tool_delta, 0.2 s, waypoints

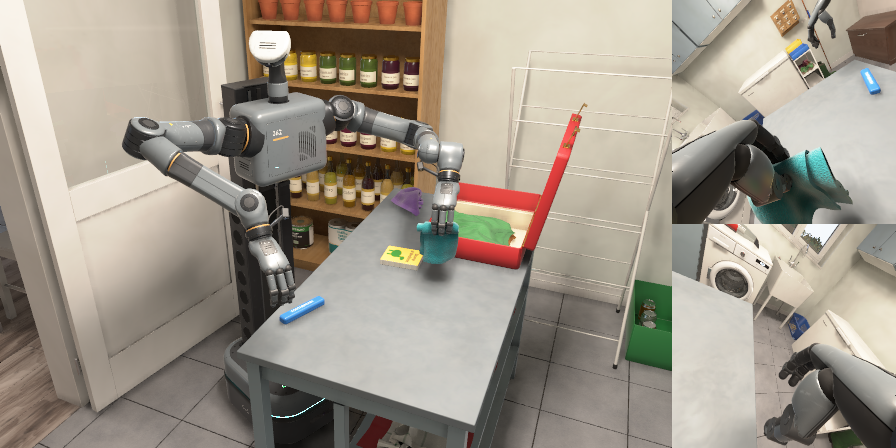R -150 761 1184, -1 100 0, 50 0 -87, 56, tips 16 11 124, 27 83 125, 6 83 124, -16 84 121. L 286 754 1500, -2 100 -5, 22 5 97, 7, tips 13 -38 122, 25 -61 125, 6 -63 126, -13 -55 121. Base. Camera 1748, -1 44 90, 100 2 0

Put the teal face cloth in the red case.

R500500500500500500499t500500500i500499500m500500500r500500500 L480513492502499485493t508475489i498520492m500512495r500505498 B500500500
